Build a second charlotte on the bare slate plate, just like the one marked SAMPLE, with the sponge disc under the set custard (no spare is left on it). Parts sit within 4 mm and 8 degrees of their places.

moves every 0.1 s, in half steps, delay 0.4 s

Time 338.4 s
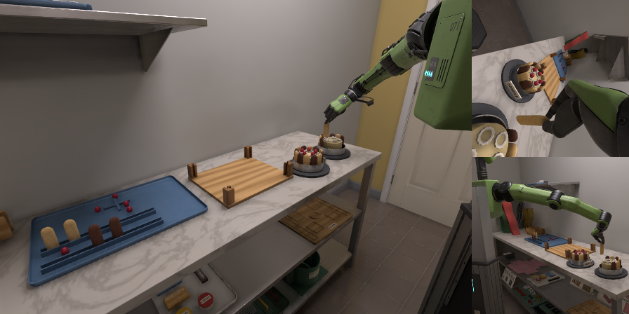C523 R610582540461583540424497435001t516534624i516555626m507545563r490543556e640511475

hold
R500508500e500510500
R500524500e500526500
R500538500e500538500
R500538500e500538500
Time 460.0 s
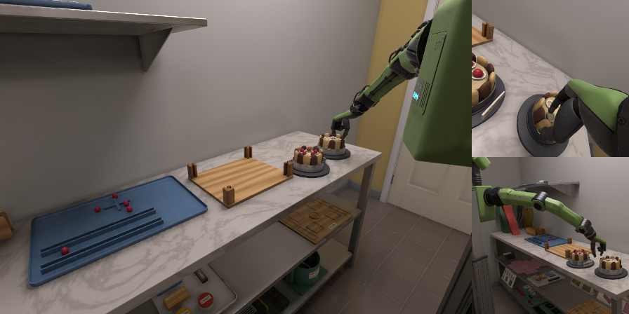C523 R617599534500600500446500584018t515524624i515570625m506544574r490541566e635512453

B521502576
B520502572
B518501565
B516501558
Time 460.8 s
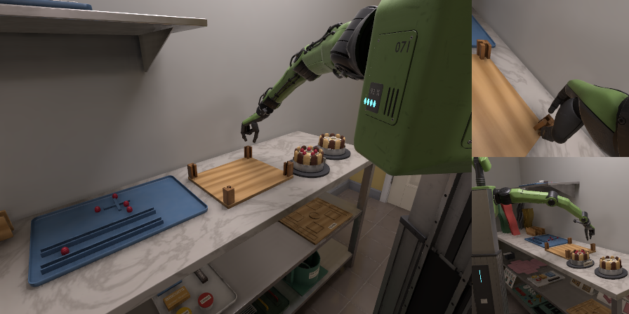C523 R508599526500600500414500552018t515524624i515570625m506544574r490541566e559512460

B503500511
R507500502 B501500507
B500500515
R500498500 B499500530
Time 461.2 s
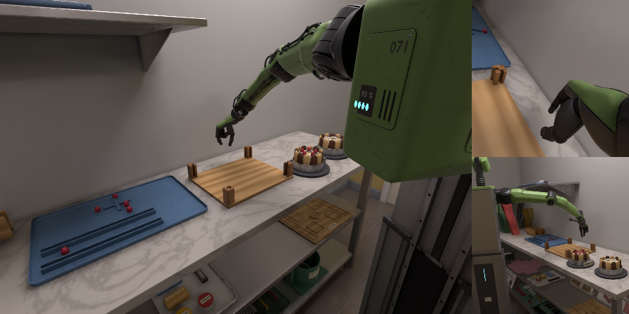C523 R482599516500600500409500541018t515524624i515570625m506544574r490541566e538512456

R493498495 B499500544
R493498495 B500500556
B500500564
R499498498 B500500570
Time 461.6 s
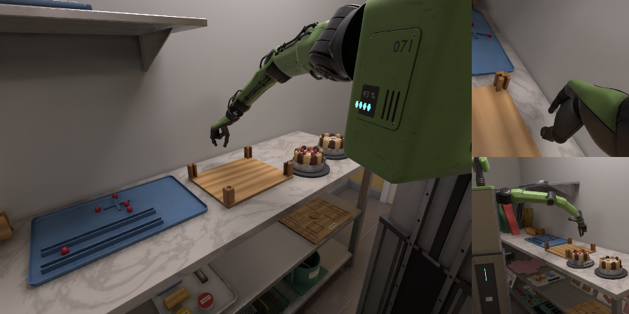C523 R476599513499600500408499538018t515524624i515570625m506544574r490541566e534512455

B500500575
R500500497 B500500576
B500500574
B500500569
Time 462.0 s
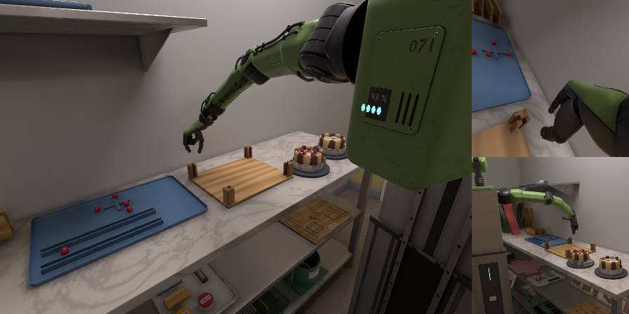C523 R446599493500600500402500522018t515524624i515570625m506544574r490541566e515512447

B500500562
R501498502 B500500552
B500500540
R502498503 B500501527
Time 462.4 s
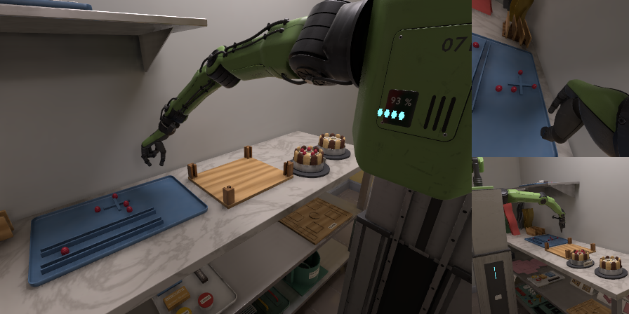C523 R414599460500600500400500500018t515524624i515570625m506544574r490541566e491512431

B500501514
R504500505
hold
hold
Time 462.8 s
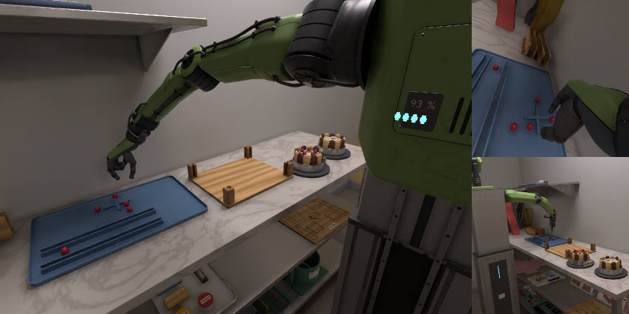C523 R397599436500600500401500485018t515524624i515570625m506544574r490541566e477512417

hold
hold
R498492504 B500500500
R496484508
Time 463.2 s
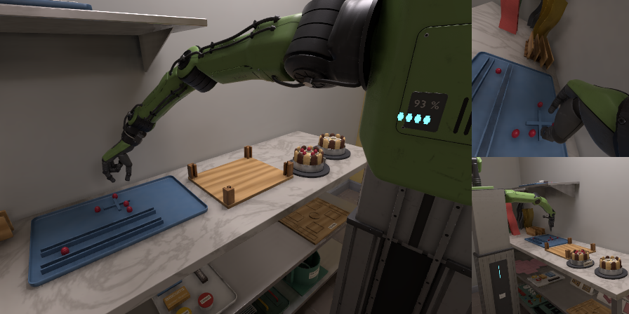C523 R396599434500600500401500484018t515524624i515570625m506544574r490541566e475512414

R495484509
R497486505
R497492502500498500500
R500496500
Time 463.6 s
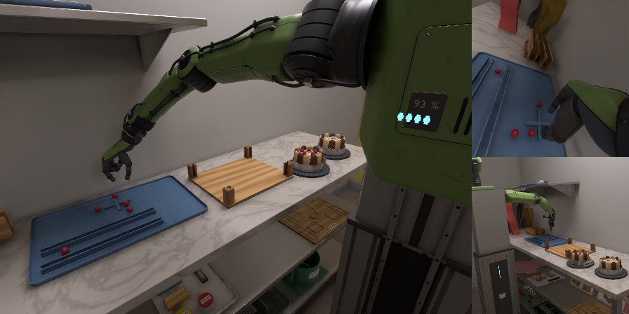C523 R396598435500600500401500484018t515524624i515570625m506544574r490541566e475512414

hold
hold
R500504500
R500514500e500514500
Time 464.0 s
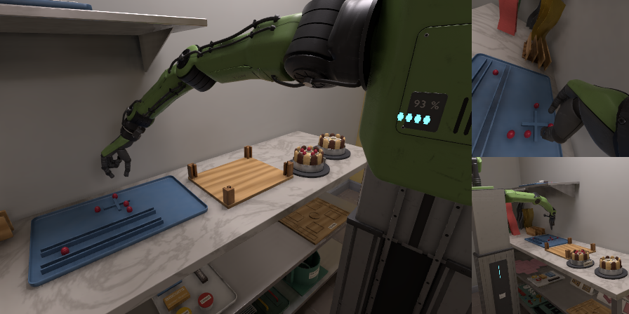C523 R395595436500600500401500483018t515524624i515570625m506544574r490541566e474511414

R500528500e500528500
R500542500e500540500
R500554500e501546502
R500558500e502548503
R498552501e501546502
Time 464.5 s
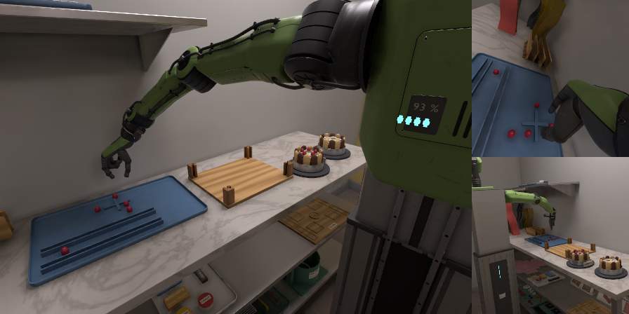C523 R395597436500600500401500483018t515524624i515570625m506544574r490541566e474513414

R498546501e500544500
R496544501e500544500
R497546500e500544500
R498548501e500544500
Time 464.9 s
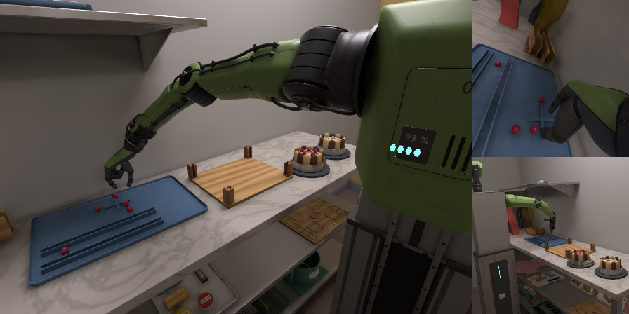C523 R395607436499600500401499483018t515524624i515570625m506544574r490541566e475522414

R498542501e499544498
R498528501e496536498
hold
hold
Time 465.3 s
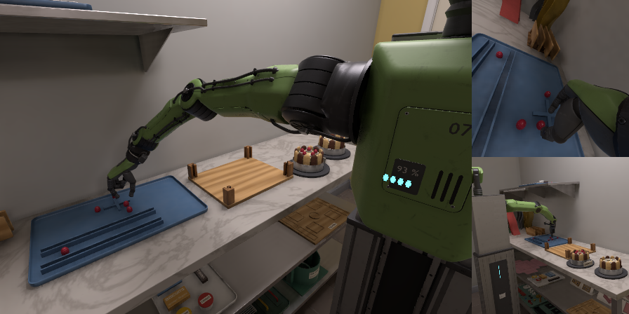C523 R395617436499600500401499483018t515524624i515570625m506544574r490541566e475532414

Ri499501501
hold
Ri499502501
hold
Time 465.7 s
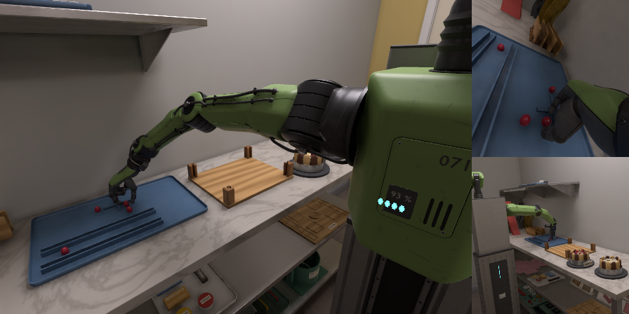C523 R395623436499600500401499483017t515524624i515569625m506544574r490541566e474540414

R501496502e500492500
R501482502e500478500
R500466500e500464500
R502450499i500499500e498456497
R503442498e496452498
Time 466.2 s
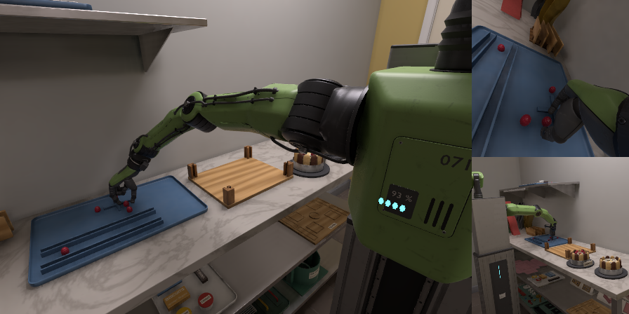C523 R395623436499600500401499483017t515524624i515569625m506544574r490541566e474539414

R503448498e499452498
R500454497e499454498
R502454499e499454498
R503450498e499454498
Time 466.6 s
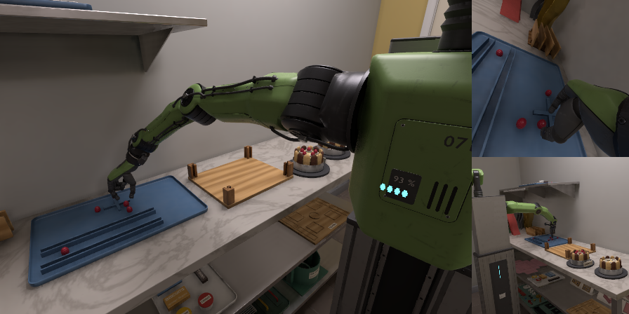C523 R395616436500600500401500483018t515524624i515571626m506544574r490541566e474533414

R503452498e500454500
R503458498e500456500
R503468498e502460503
R502484499
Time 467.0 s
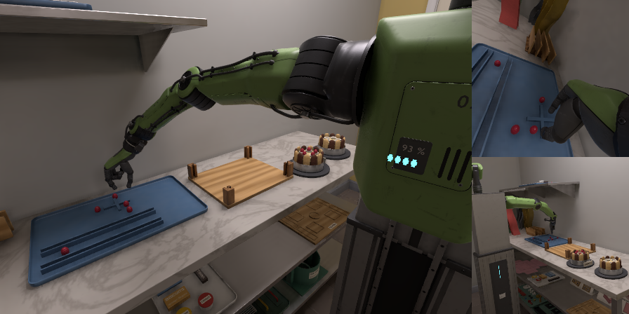C523 R395606436500600500402500483018t515524624i515570626m506544574r490541566e474522414

hold
hold
hold
R500498500
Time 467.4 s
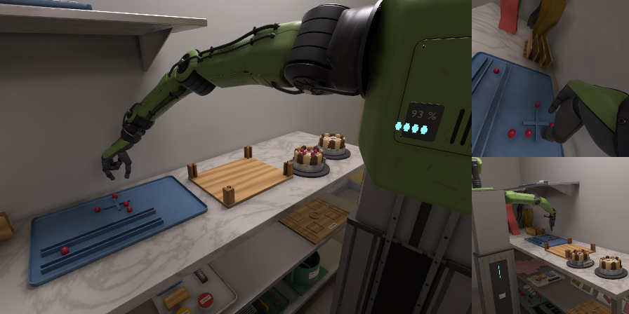C523 R395597436500600500401500483018t515524624i515570626m506544574r490541566e474513414

hold
R502500499504494502500
R502502499508486504500
R502502499512476506500
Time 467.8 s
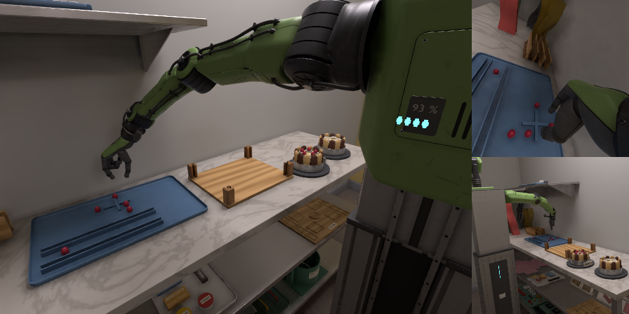C523 R395597436500600500401500483018t515524624i515570626m506544574r490541566e474513414

R503504498515468509500
R503506498519462511500
R506508498522458511500
R506508498523456512500
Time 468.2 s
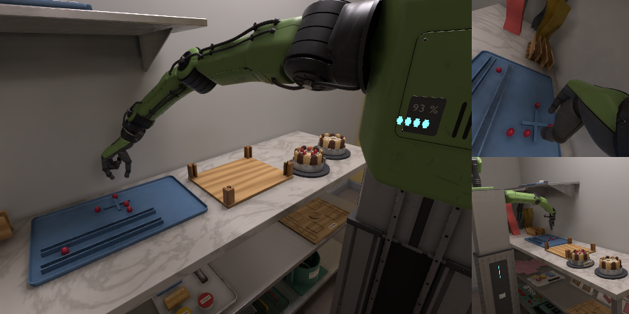C523 R395597436498600504403499476018t515524624i515570626m506544574r490541566e474513414

R506508498521456514500
R503506498520462512500
R503506498516468510500
R505504496511476507500
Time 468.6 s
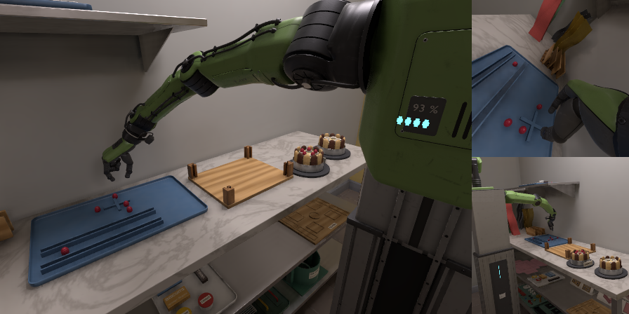C523 R395598436487598516414497449018t515524624i515570626m506544574r490541566e476515415

R502502499507486505500
R502500499504494502500
hold
hold
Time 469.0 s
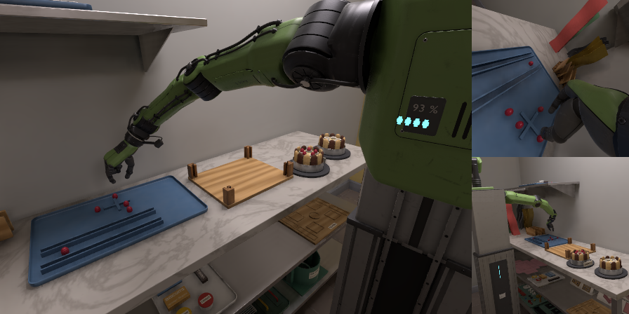C523 R396600436474594523431499427018t515524624i515570626m506544574r490541566e478518416

R500494500500496500500
R500490500500494500500
R499484498500490500500
R500480497500488500500
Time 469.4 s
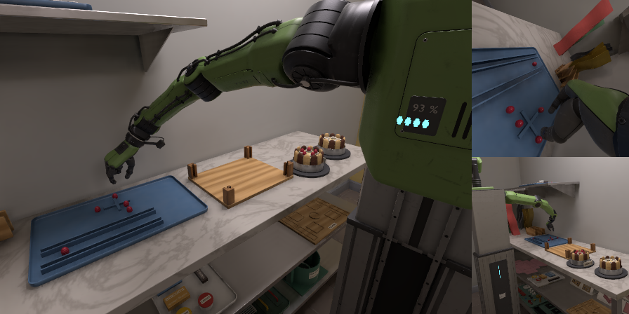C523 R396600436472593524434500424018t515524624i515570626m506544574r490541566e478518416

R502478499500486500500
R502480499500488500500
R500484500500492500500
R500490500500494500500
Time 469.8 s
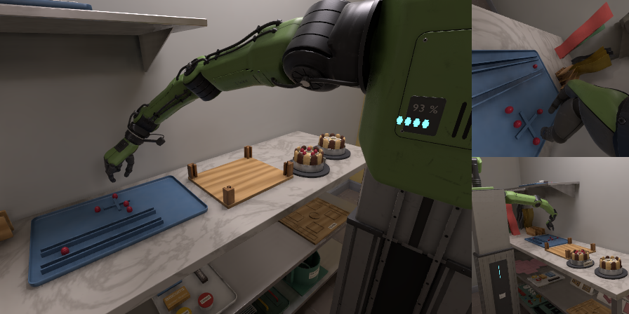C523 R395597436470593523439500421018t515524624i515570626m506544574r490541566e478518416

hold
hold
hold
R500492500500498500500
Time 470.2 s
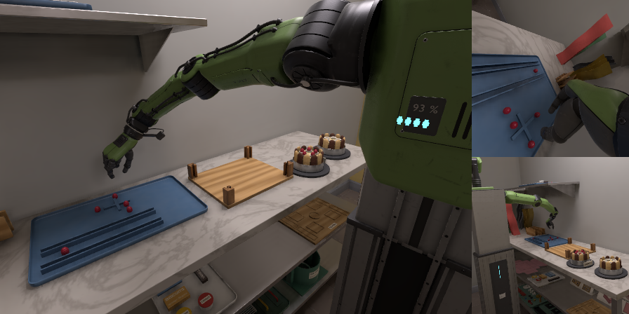C523 R395594436468593520445500416018t515524624i515570626m506544574r490541566e477517415

R500482500500494500500
R498470501500488500500
R500460503500486500500
R501450502500482500500
R503446500500480500500
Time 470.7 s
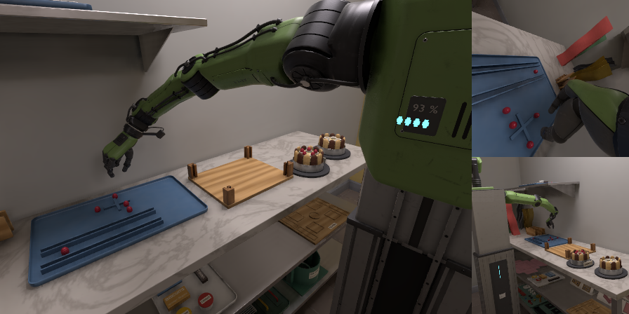C523 R395592436468593520447500415018t515524624i515570626m506544574r490541566e476516415

R502450499500482500500
R503458498500486500500
R504472499500490500500
R502482499500494500500
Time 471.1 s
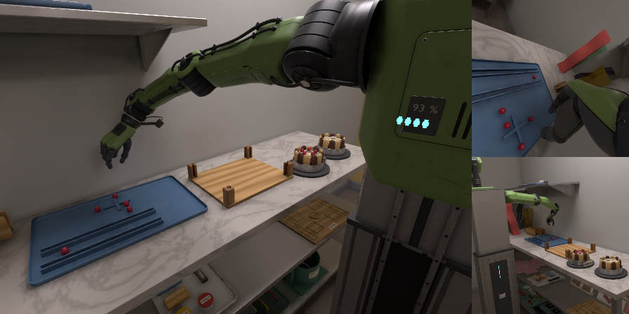C523 R395583436466593516457500410018t515524624i515570626m506544574r490541566e475514414

R502492499
hold
hold
hold
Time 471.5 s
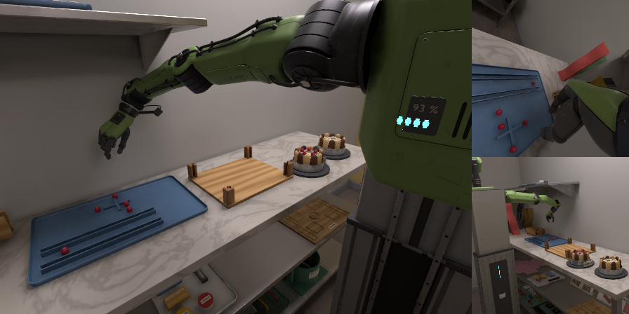C523 R396576436464593513466500406018t515524624i515570626m506544574r490541566e473512412

R502506499
R502516499e500514500
R500526500e500528500
R498536501e499538498
R497546500e500544500
R500554500e501546502
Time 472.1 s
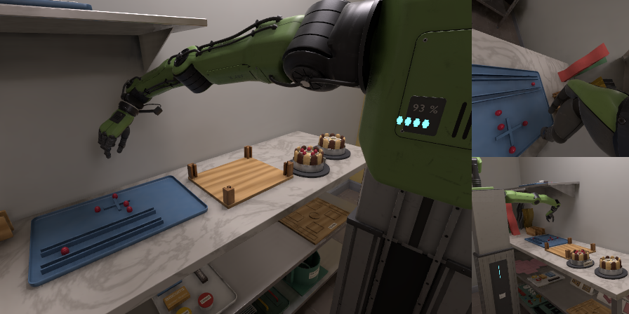C523 R396576436464593512467500406018t515524624i515570626m506544574r490541566e473512412

R500552500e501546502
R500548500e501546502
R500544500e500544500
R500544500e500544500
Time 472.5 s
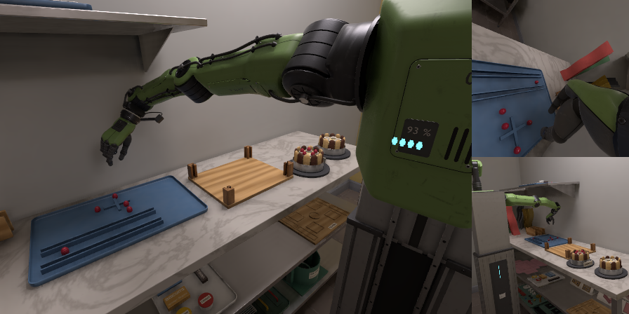C523 R396584436464593513466500406018t515524624i515570626m506544574r490541566e473520412

R500546500e500544500
R500546500e500544500
R500544500e500544500
R500544500e500544500
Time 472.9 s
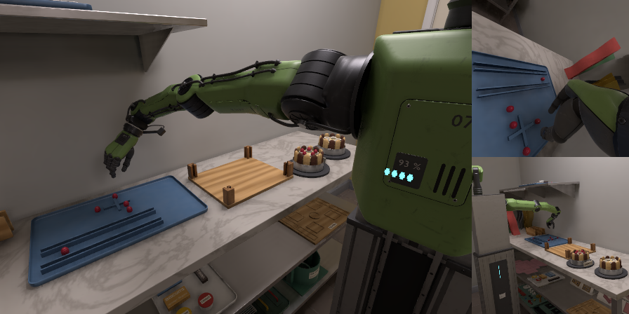C523 R396594436464592513466500406018t515524624i515570626m506544574r490541566e473530413

R499546498e500544500
R500546500e500544500
R500546500e500544500
R500546500e500544500
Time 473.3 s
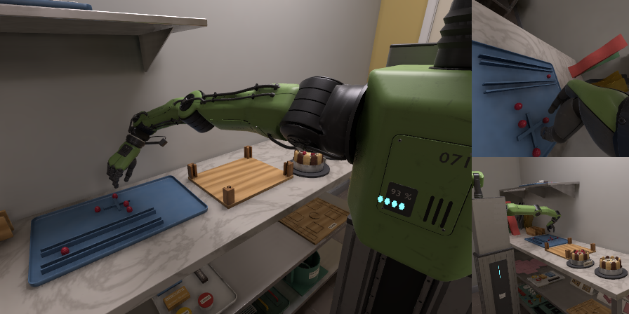C523 R396604436464592513466500406018t515524624i515570626m506544574r490541566e473540413

R500544500e500544500
R500540500e499544498
R500530500e498538497
R500518500e499524498
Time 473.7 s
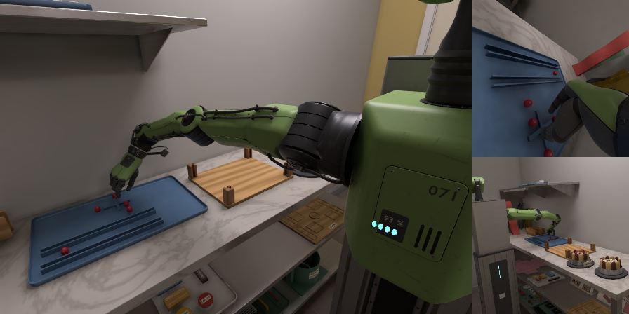C523 R396614436464592513466500406018t515524624i515570626m506544574r490541566e473550413

Re499508498
Ri500501500
hold
Ri500502500
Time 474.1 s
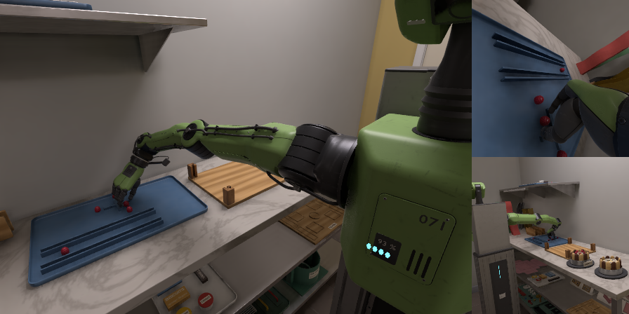C523 R396623436464593512467500406018t515524624i515570626m506544574r490541566e473559412

hold
Rt500505500i500496500
hold
Ri500495500
Rt500504500i500495500
Rt500504500i500495500
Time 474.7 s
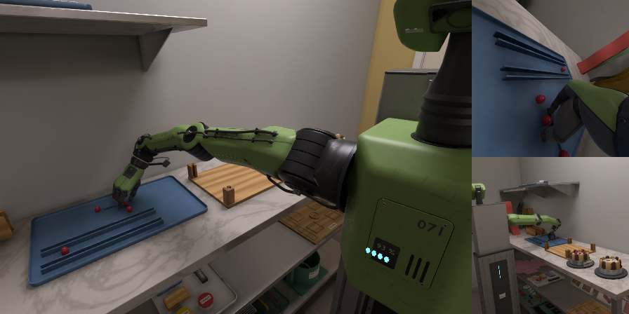C523 R396624436464593512466500406017t515524624i515569625m506544574r490541566e473560412

Ri500495500
Rt500504500i501495500
Rt501500500i500498500
Rt501504499i501495498m500500499r500500499
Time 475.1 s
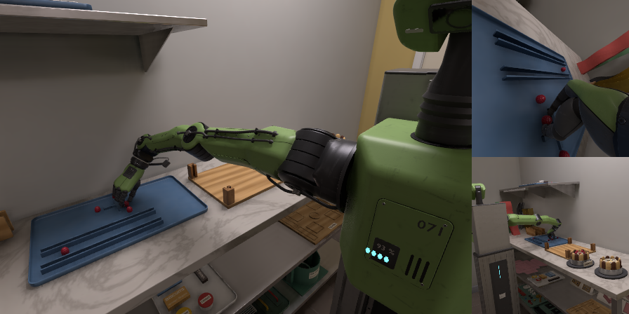C523 R396624436464593512467500406009t515530624i515563626m506544574r490541566e473560412

Rt501505498i501494497m500500497r500500497
Rt500507498i501493498
Ri501494499m500500497r500500497
Rm500500497r500500497
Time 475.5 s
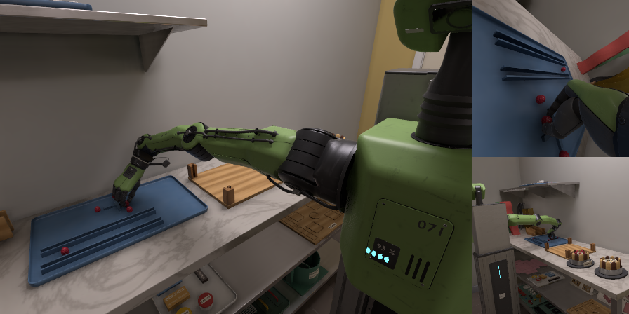C523 R396624436464593512467500406006t515531625i515561626m506544574r490541566e473560412

Rm500500497
Rm500500497r500501497
R500498500
R500490500e500492500
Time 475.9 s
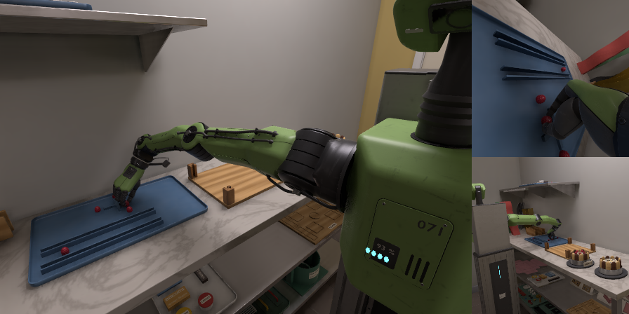C523 R396624436464593512466500406005t515532624i516559626m507544571r490541563e473560412

R500476500e500476500
R500460497e499462498
R500448497e499454498
R502444499e498452497
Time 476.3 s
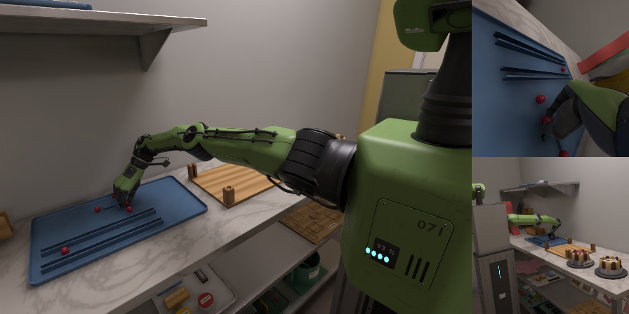C523 R396623436464593512466500406005t515532624i516559626m507544568r490542559e473560412

R502448499e499454498
R502452499e500454500
R502454499e500454500
R502456499e500456500
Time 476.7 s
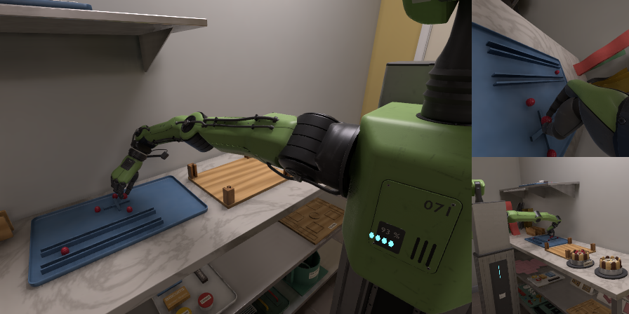C523 R395614436464593512467500406005t515532624i516559626m507544567r490542559e472553412

R502460499e501456502
R502470499e502462503
R502486499
hold
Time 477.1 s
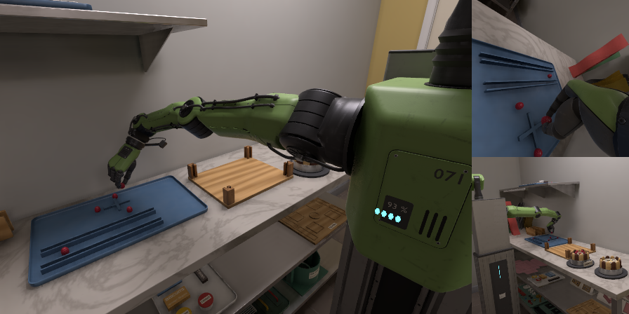C523 R395604436464593512467500406005t515532624i516559626m507544567r490542559e472543412

hold
hold
hold
Rt502507499m500500499
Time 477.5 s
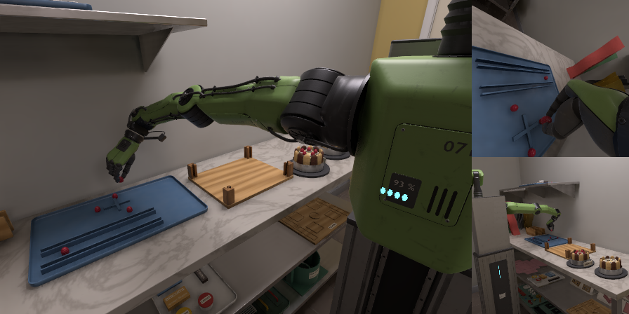C523 R396599436464593512467500406005t515532624i516559626m507544567r490542559e473535412

B498500496
B494500487
B489500475
R505498506 B484501465
B479501456
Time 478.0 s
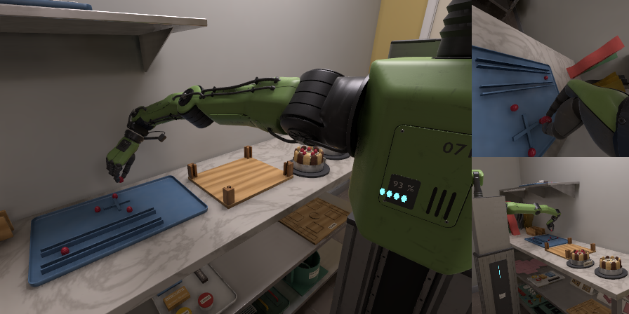C523 R396599436464593512467500406005t515532624i516559626m507544567r490542559e473535412

R505498503 B476501448
R503498500 B472501440
R503498500 B469502433
R504498502 B466502428
